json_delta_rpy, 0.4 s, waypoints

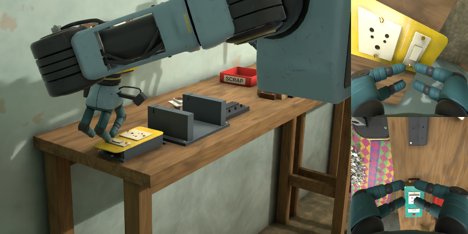R 397 -430 143, 0 0 -100, 100 0 0, 14, tips 19 -15 109, 19 15 109, -19 15 109, -19 -15 110. L 490 135 27, 10 6 -99, -34 94 2, 13, tips 19 15 109, 19 -14 108, -19 -15 109, -19 14 109. Base. Camera -311 898 434, 59 -75 -31, -79 -62 0

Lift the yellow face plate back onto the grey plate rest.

{"right": {"position": {"x": 0.2, "y": 0.0, "z": 0.0}, "rotation": {"roll": 0.1, "pitch": 0.0, "yaw": 0.0}, "thumb": {"thumb_x": 0.0, "thumb_y": 0.0, "thumb_z": -0.1}, "index": {"index_x": 0.0, "index_y": 0.1, "index_z": -0.1}, "middle": {"middle_x": 0.0, "middle_y": 0.5, "middle_z": 0.1}, "ring": {"ring_x": 0.0, "ring_y": 0.1, "ring_z": 0.1}}, "left": {"position": {"x": -0.4, "y": -0.1, "z": 17.0}, "rotation": {"roll": -0.3, "pitch": 0.7, "yaw": -10.0}, "grip": 0.76, "thumb": {"thumb_x": 0.0, "thumb_y": 39.3, "thumb_z": 21.9}, "index": {"index_x": 0.0, "index_y": -40.3, "index_z": 22.4}, "middle": {"middle_x": 0.0, "middle_y": -37.4, "middle_z": 21.7}, "ring": {"ring_x": 0.0, "ring_y": 37.4, "ring_z": 21.7}}}
